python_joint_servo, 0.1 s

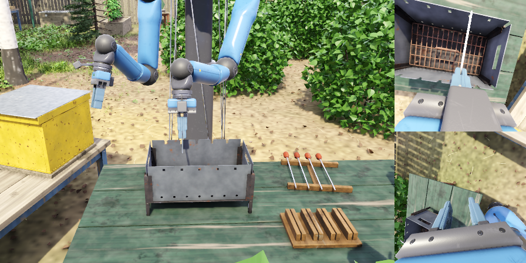R joints 25 2 127 0 -106 -140, 449 -387 278, 35 -17 -92, -86 -45 -25, 40. L joints -34 27 81 -12 -91 34, 578 -68 215, 34 1 -94, 2 -100 0, 3. Torso joints 769. Base. Camera 1644 -37 687, -92 2 -40, 2 100 1
right.servo_j([0.435, 0.036, 2.218, -0.002, -1.854, -2.446])
right.gripper.move(0.040)
left.servo_j([-0.595, 0.465, 1.409, -0.202, -1.588, 0.586])
left.gripper.move(0.003)
torso.move(0.769)
base.move(0.000, 0.000, 0.000)

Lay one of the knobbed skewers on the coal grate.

right.servo_j([0.435, 0.036, 2.219, -0.001, -1.854, -2.446])
left.servo_j([-0.661, 0.556, 1.213, -0.223, -1.501, 0.679])
left.gripper.move(0.000)
